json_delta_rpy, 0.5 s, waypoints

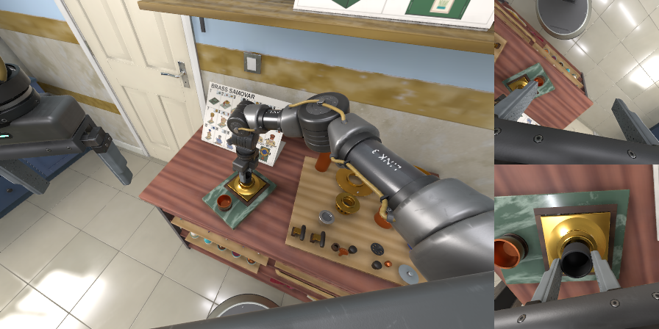R 600 -72 900, 0 -1 -100, 76 -65 1, 42. L 325 207 1302, 0 0 -100, 0 100 0, 110. Camera 127 -10 1536, 64 -9 -77, -13 -99 0

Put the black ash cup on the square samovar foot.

{"right": {"position": {"x": 0.7, "y": -1.1, "z": -11.5}, "grip": 0.34}, "left": {"position": {"x": 0.0, "y": 0.1, "z": 0.0}}}
